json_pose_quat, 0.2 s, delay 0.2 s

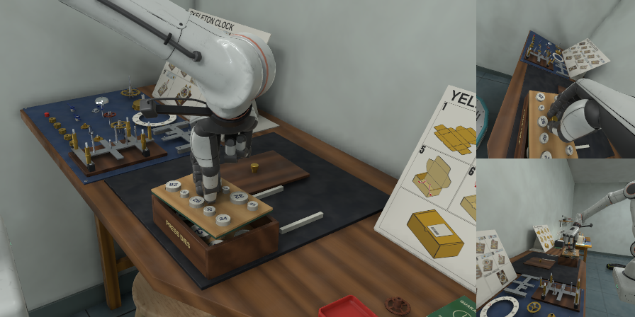R 509 -75 114, 0 2 -100, 36 93 2, 7, tips 21 53 176, 34 79 178, 9 83 178, -14 61 79, -31 60 72. Base. Camera 178 -754 555, 44 78 -45, 87 -49 1
{"arm": {"position": [0.509, -0.075, 0.114], "rotation": [0.002, -0.182, -0.983, -0.012], "gripper": 0.007, "thumb": [0.021, 0.053, 0.176], "index": [0.034, 0.079, 0.178], "middle": [0.009, 0.083, 0.178], "ring": [-0.014, 0.061, 0.079], "little": [-0.031, 0.060, 0.072]}, "base": [0.000, 0.000, 0.000]}

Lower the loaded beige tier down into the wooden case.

{"arm": {"position": [0.515, -0.069, 0.119], "rotation": [-0.002, -0.243, -0.970, -0.021], "gripper": 0.000, "thumb": [0.022, 0.065, 0.172], "index": [0.032, 0.073, 0.176], "middle": [0.009, 0.076, 0.175]}}
